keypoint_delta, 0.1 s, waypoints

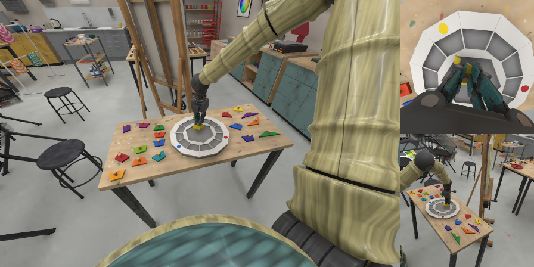R -5 478 621, -2 100 7, 89 5 -45, 13. Base. Head -21 43. Camera 1349, 0 68 73, 100 0 0

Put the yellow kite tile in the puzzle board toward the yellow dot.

R500511497511501493488500505 B500500500 E501500
